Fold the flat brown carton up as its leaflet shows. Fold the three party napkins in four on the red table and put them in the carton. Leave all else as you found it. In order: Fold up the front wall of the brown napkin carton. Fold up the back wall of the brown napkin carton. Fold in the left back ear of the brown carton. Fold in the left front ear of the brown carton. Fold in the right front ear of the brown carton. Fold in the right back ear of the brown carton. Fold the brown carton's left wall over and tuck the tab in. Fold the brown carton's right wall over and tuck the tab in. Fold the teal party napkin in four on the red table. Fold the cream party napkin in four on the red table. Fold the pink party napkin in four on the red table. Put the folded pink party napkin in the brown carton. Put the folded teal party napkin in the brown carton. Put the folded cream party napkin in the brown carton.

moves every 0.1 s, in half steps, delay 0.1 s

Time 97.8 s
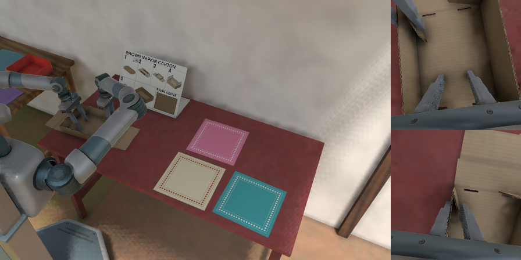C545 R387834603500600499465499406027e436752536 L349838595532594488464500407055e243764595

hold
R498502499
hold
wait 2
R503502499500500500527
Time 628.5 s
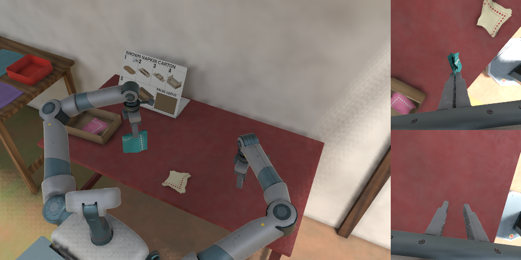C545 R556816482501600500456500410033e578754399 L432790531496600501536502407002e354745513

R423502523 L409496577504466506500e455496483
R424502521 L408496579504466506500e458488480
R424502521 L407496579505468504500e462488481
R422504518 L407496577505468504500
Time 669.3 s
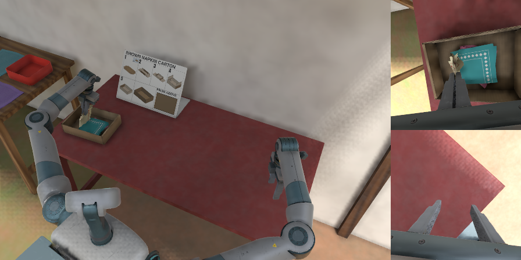C545 R590797458500600499508499400071e586750375 L357816593471595511589531466003e338758509

L525520487508500520500
L523520489508500521500
L523522489508500521500
L523524489508500521500e526498511
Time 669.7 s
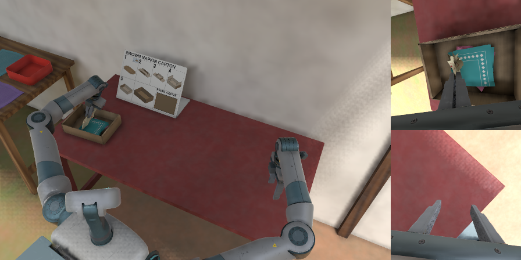C545 R590797458500600499508499400071e586750375 L361819592460591515585542468003e340758511

L525526489508500520500
L525526489508500520500
L523526489508500520500
L521526488506500521500
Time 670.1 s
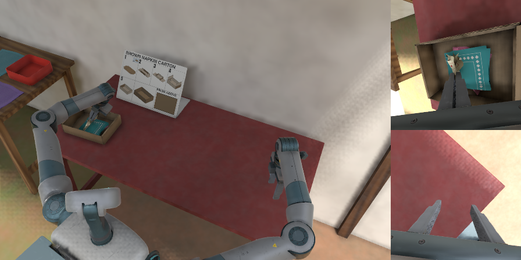C545 R590797458500600499508499400071e586749375 L364823590450585519579553470003e344759512

L520526490508500521500
L520526490508500520500
L516524490507500517500
L511518493504500512500
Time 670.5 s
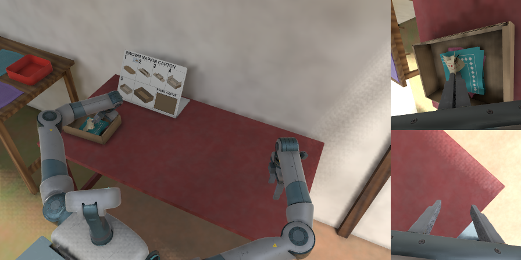C545 R590797458500600499508499400071e586750375 L368828589441577522572563472003e349761514

hold
L501506496
hold
hold
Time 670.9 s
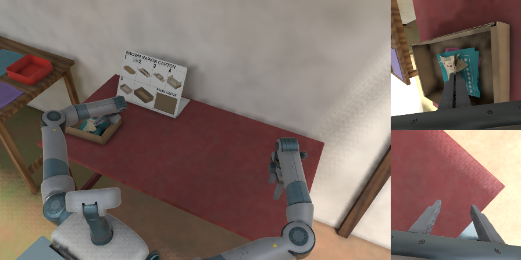C545 R590797458500600499508499400071e586749375 L369830588437575523569567473003e350761515

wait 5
L501498498502500501500
L501498498504500501511
L501498498
L501498498
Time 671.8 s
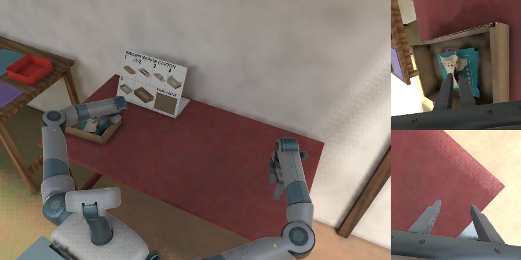C545 R590797458500600499508499400071e586749375 L369829588437574524569567474014e350761515

L501498498
L503498497
L508496494
L515492492
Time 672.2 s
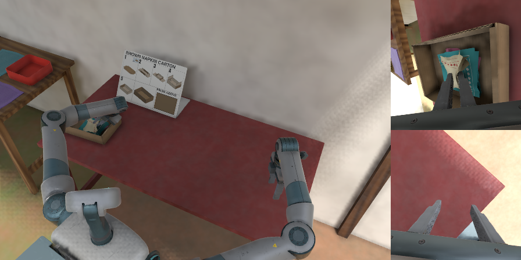C545 R590797458500600499508499400071e586749375 L369829588437574524569567474014e350761515

L523486489
L527480488
L530472487497502495500
L530464487496502488503
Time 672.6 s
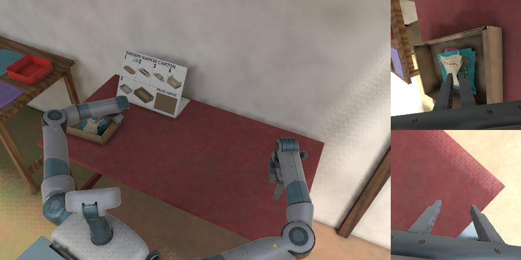C545 R590797458500600499508499400071e586749375 L373826587438574524569567474014e352760515

L525452487490500478500e492468491
L518440489487500468508e481468487
L508434494485500461500e473468485
L499436497485500461500
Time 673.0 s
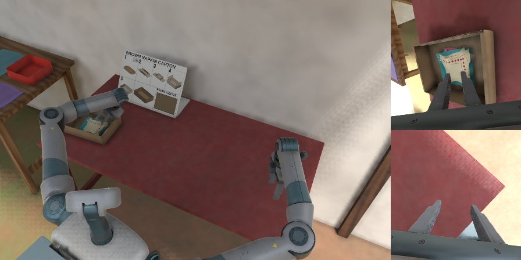C545 R590797458500600499508499400071e586749375 L377819585447582521577557470025e350756514

L494454498490500472500
hold
hold
L501498498
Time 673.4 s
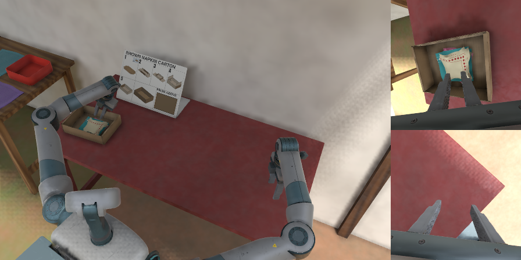C545 R590797458500600499508499400071e586750375 L376812585461591516584543467025e345753512

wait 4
L499500497
hold
hold
L500486494497500495507
L503472486495500490519
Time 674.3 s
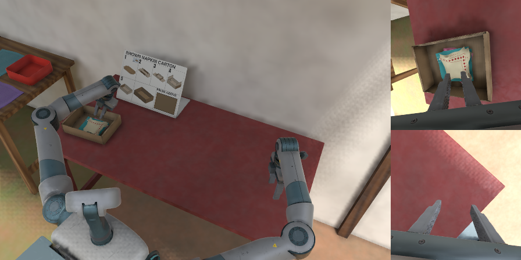C545 R590797458500600499508499400071e586750375 L376811585461591516585542467032e345753512

L504452476494502481500
L507442466491502476511
L509440461490504473500
L509444454488502473506
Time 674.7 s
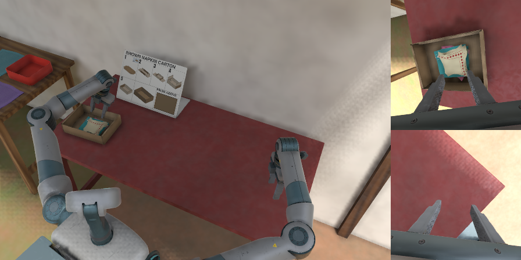C545 R590797458500600499508499400071e586750375 L377803581472595512588531465055e340751509

L510452451490504478500
L509458446493502483505
L509464442494502487500
L510466438494502487506
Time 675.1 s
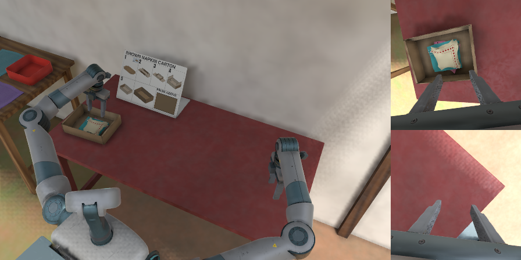C545 R590797458500600499508499400071e586750375 L379795573483598508591519462066e335751506

L512468432493504489500e476488484
L513470429495504490505
L515470423495504490500
L517474417495502490506
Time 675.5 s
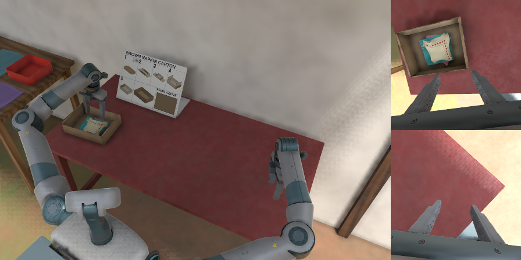C545 R590797458499600499508499400071e586750376 L380791564488599506591513460077e331750504

L518478413493502489500
L519482410493502489505
L521486404493502489500
L522490402495502490500
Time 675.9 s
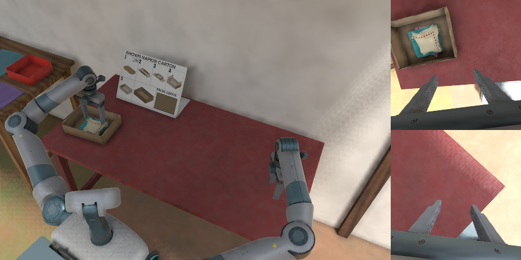C545 R590797458499600499508499400071e586750376 L384787548495600503591506459088e323751499

L518492413495502490500
L514496431496502492500
L510498457
L505502478497500497503
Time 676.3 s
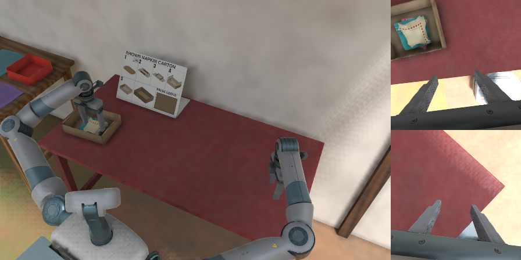C545 R590797458500600499508499400071e586750376 L387786536499600501590501457088e319753496

L503502491498500499500
hold
hold
L499500497
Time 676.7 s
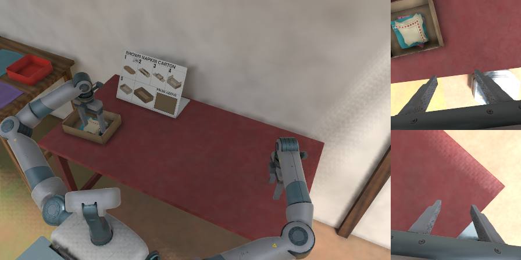C545 R590797458500600499508499400071e586750376 L387786536500600500591501457091e319753496

hold
hold
hold
hold
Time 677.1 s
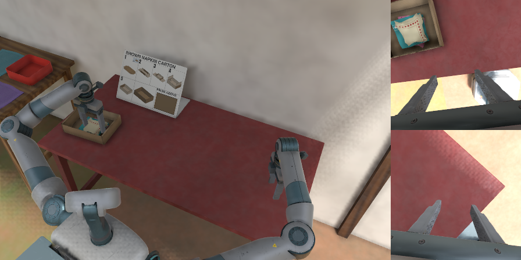C545 R590797458500600499508499400071e586750376 L387786536500600500590501457091e319753496

hold
hold
hold
hold
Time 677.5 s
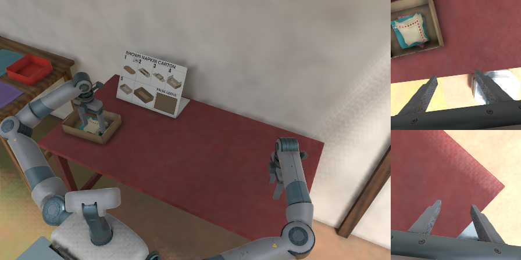C545 R590797458500600499508499400071e586750376 L387786536500600500590501457091e319753496

done
